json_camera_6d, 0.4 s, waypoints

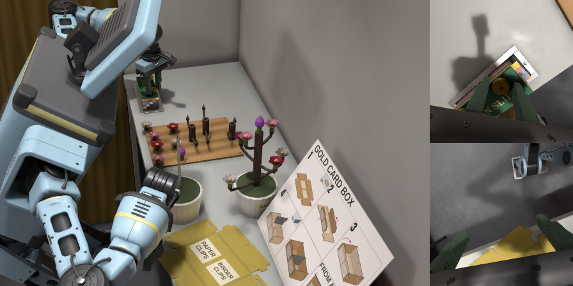R -166 261 1495, -20 79 58, -6 -60 80, 110. L -217 -194 2126, 0 80 60, -66 45 -60, 36. Base. Camera 1183, 0 -80 -60
{"right": {"position": [-0.166, 0.261, 1.495], "rotation": [-0.977, -0.131, -0.166, -0.056, -0.597, 0.800], "gripper": 0.110}, "left": {"position": [-0.217, -0.194, 2.126], "rotation": [0.753, 0.394, -0.526, -0.658, 0.451, -0.603], "gripper": 0.036}, "base": [0.000, 0.000, 0.000]}

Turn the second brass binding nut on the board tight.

{"right": {"position": [-0.166, 0.261, 1.495], "rotation": [-0.977, -0.131, -0.166, -0.056, -0.597, 0.800], "gripper": 0.110}, "left": {"position": [-0.217, -0.194, 2.126], "rotation": [0.742, 0.402, -0.537, -0.671, 0.444, -0.594], "gripper": 0.015}, "base": [0.000, 0.000, 0.000]}
